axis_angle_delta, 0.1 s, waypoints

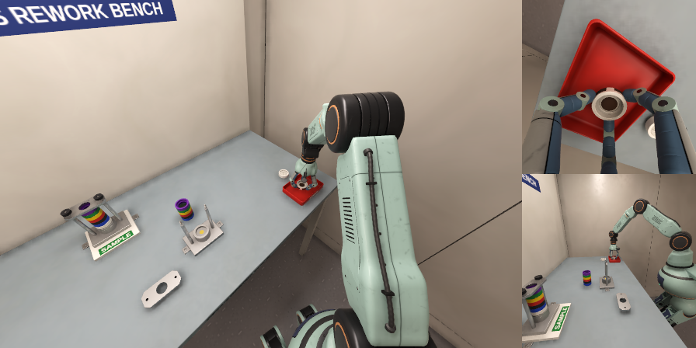R 481 -246 880, 0 0 -100, 95 32 0, 44, tips 0 -30 146, 27 15 146, -25 14 146. Base. Camera 47 174 1515, 64 -31 -70, -43 -90 0

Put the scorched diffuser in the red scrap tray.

position: 0.0 0.0 -0.8; rotation: 0.23 -0.44 0.87 0.9; gripper: 3.0; thumb: 0.0 1.2 -0.4; index: -1.3 -1.0 -0.5; middle: 1.2 -0.7 -0.5
base: 0.0 0.0 0.0
